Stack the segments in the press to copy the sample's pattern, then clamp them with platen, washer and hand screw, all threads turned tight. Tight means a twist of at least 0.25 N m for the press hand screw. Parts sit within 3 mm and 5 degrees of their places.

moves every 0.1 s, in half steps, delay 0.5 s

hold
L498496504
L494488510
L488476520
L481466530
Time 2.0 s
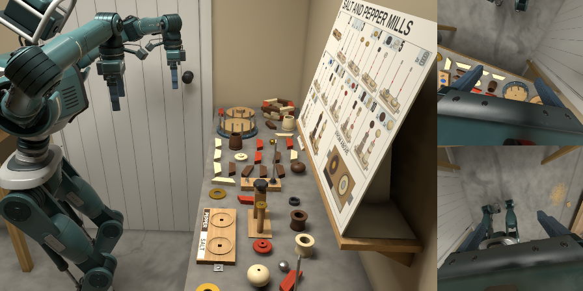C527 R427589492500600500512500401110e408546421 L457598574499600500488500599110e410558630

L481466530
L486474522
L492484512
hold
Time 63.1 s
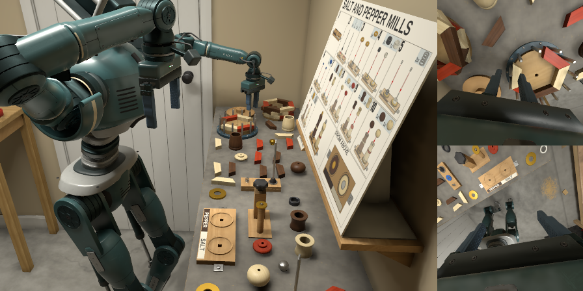C527 R469575432500600500469500405110e422533375 L541641619500600499422500437036e467573623

L505516502501504497500
hold
hold
L500500500500500500500
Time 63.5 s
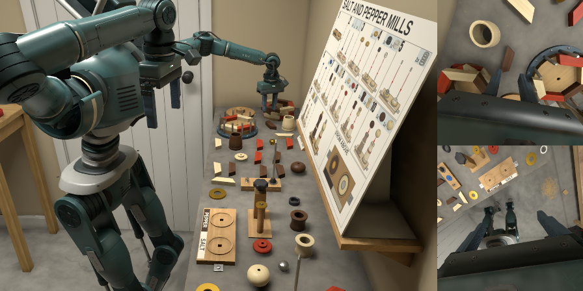C527 R469576432500600500469500405110e422532375 L557644618499600500405499469036e484571615

hold
hold
L500508500
L499518498
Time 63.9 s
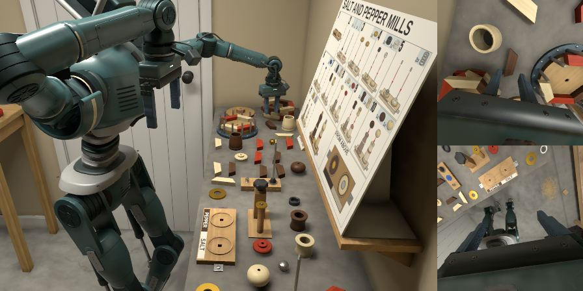C527 R469575432500600500469500405110e422532375 L558646618500600500405500470036e485571614

L498534496
L498548496
L499554498
L499550498
L500538500
L500524500
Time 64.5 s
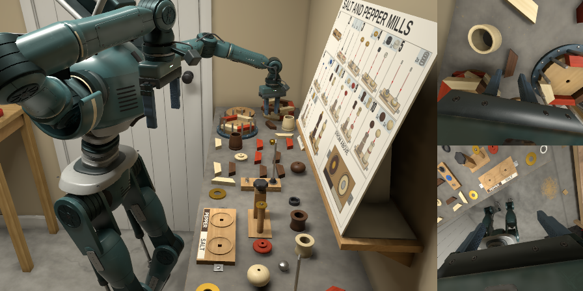C527 R469575432500600500469500405110e422532375 L558648618500600500404500470036e485572614

L500510500
hold
hold
L500500500498500501464
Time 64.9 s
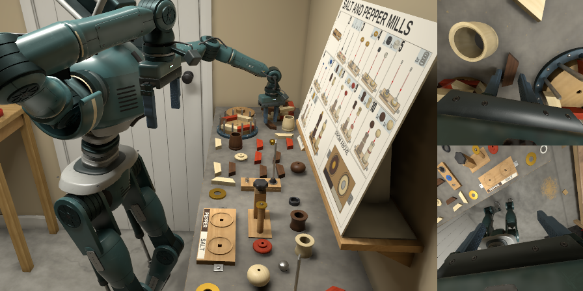C527 R469575432500600500469500405110e422532375 L557660617500600500405500470036e489575611

hold
L500500500500500500500
hold
hold
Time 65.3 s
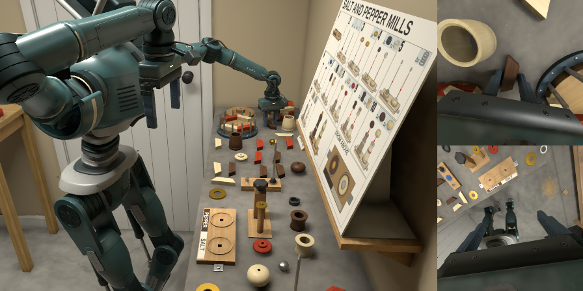C527 R469575432500600500469500405110e422532375 L557662617500600500405500470036e489576611

hold
L500488500
L500472500
L500446500
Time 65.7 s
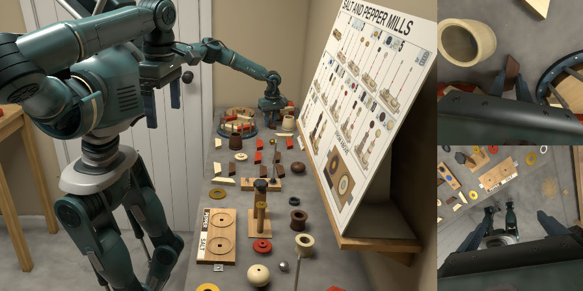C527 R469575432500600500469500405110e422532375 L557662617500600500405500470023e489576611

L499426498
L488422492500506500500
L469430485500514500500
L444456472499526503500
L424480462499534503500
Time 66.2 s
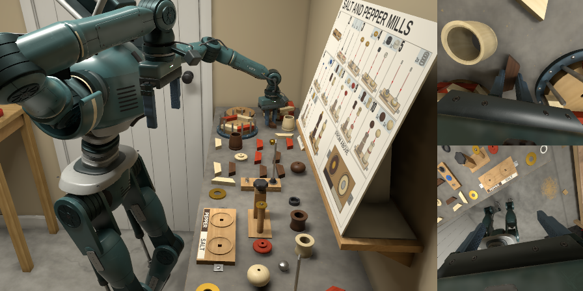C527 R469575432500600500469500405110e422532375 L557659617500600500405500470023e488575612

L420494459498534501500e427512532
L429500464498532501500e434516525
L449506474498524501500e456512513
L469506483498514501500e474506505
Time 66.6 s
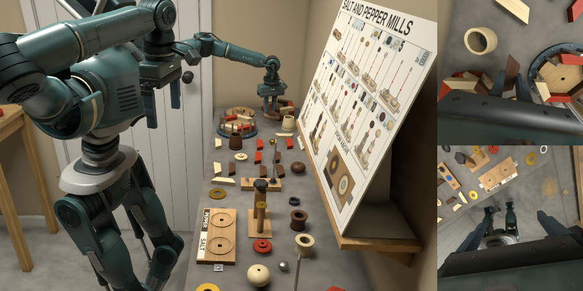C527 R469575432500600500469500405110e422532375 L554644616501600500403501475023e481571617

L485506491499506503500e489502500
hold
hold
hold
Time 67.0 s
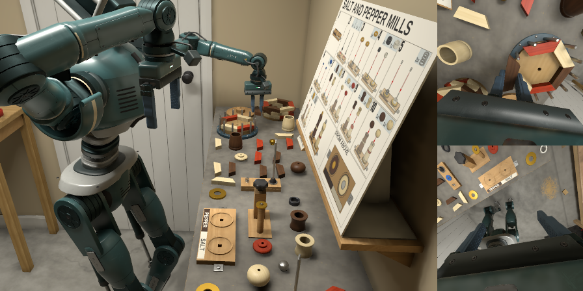C527 R469576432500600500469500405110e422533376 L539641608500600500400500499023e466573624

hold
hold
hold
L500500500506500499500
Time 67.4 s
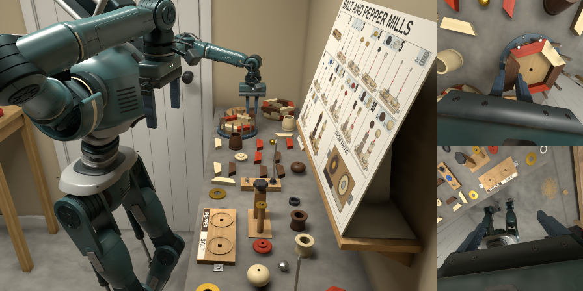C527 R469575432500600500469500405110e422533376 L534642606500600499400500506023e463574625

L501502502510500498500
L499506503514500498500
L499510503515498500500
L499522503511498500500
L501534502
L500536500
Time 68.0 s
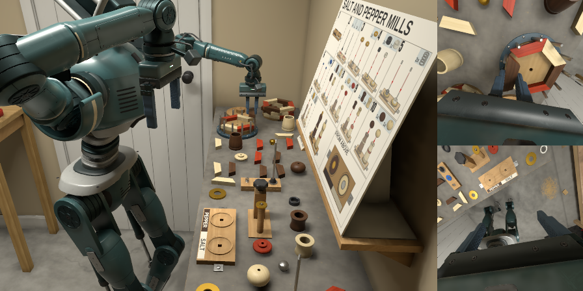C527 R469575432500600500469500405110e422533375 L535642606500600502400500506023e463574625

L499528498
L498516496
L500508496
L501504497496502500500
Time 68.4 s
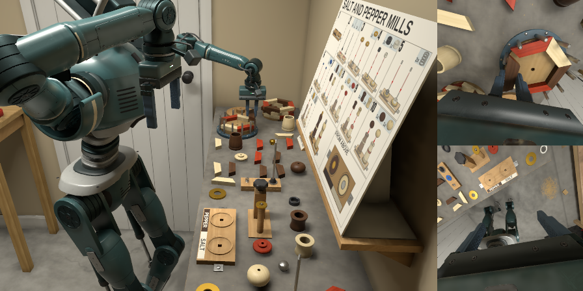C527 R469575432500600500469500405110e422533375 L534646607500599511400500505023e464573624

L500506500494500501500
L498510501489500500500
L500512500487500501500
L501512502489500500500
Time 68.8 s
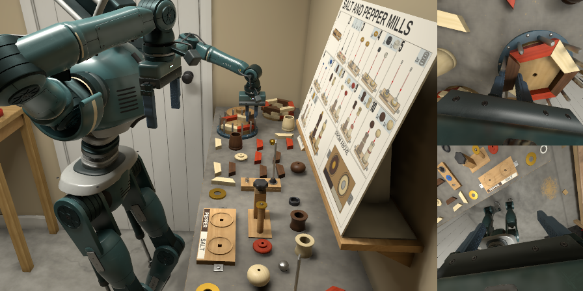C527 R469575432500600500469500405110e422533375 L534651606501599511400500505023e466573624

L501510502494500501500
L499506503
hold
hold
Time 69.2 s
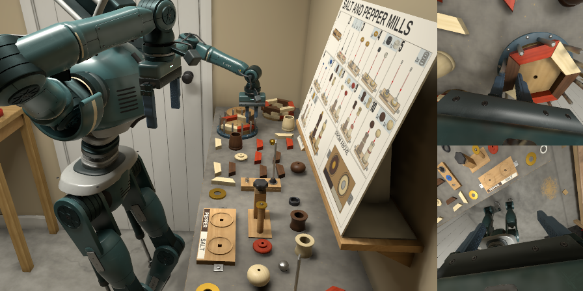C527 R469575432500600500469500405110e422533375 L534653606500600505400500505023e466573624

hold
hold
L502500499500500500513
hold
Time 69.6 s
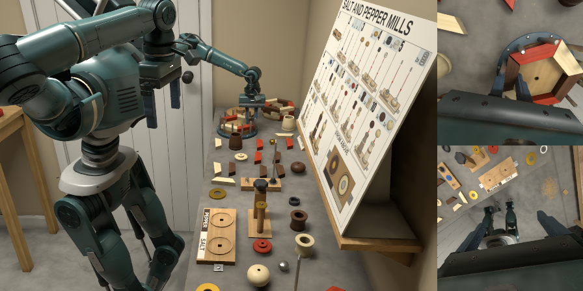C527 R469575432500600500469500405110e422533375 L535654606500600501400500505023e466573624

hold
hold
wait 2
L499488498
L499472498
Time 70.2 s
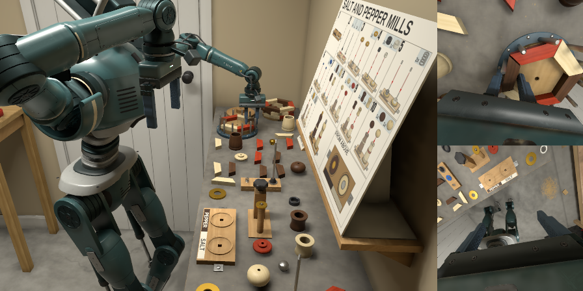C527 R469575432500600500469500405110e422533375 L535654606500600501400500505036e466573624

L502450490
L507438475500502500500
L517450444500504500500
L526472416500508500500
L537488390500510500500
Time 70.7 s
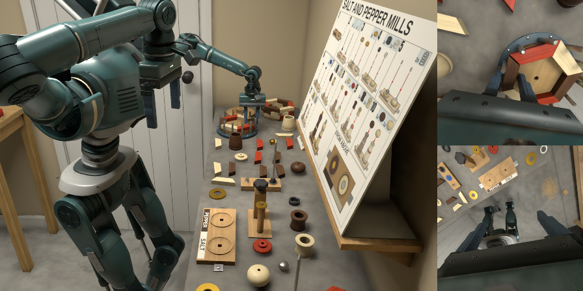C527 R469575432500600500469500405110e422533375 L535651606500600501400500505036e465573624

Re499500498 L540496377498510501500e583480461
L541500370498510501500
L543498369499510498500
L540502368499510498500
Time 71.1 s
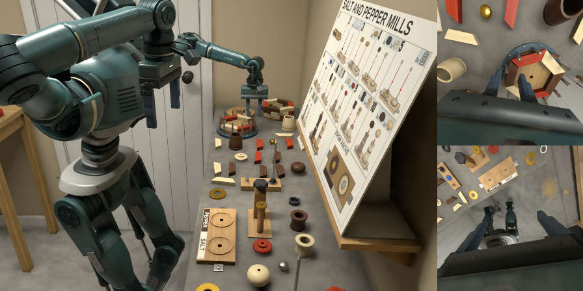C527 R469575432500600500469500405110e422533375 L537642598500600501400500507036e466573624

L539502371499510498500
L535510391500510500500e572494425
L528516411498508501500e554494434
L516524447
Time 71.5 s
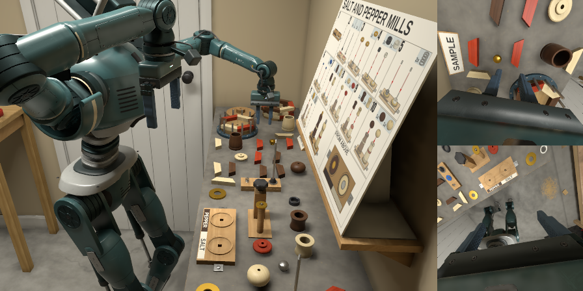C527 R469575432500600500469500405110e422533375 L546641568500600501401500516036e488568612

L507524477499502498500
L502516495
hold
L500502500
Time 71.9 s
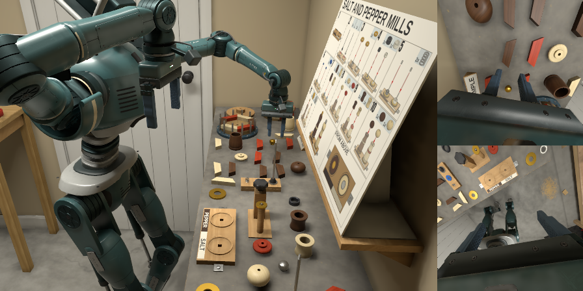C527 R469575432500600500469500405110e422533375 L553642546500600501402500522036e501567600

hold
hold
hold
L501506502
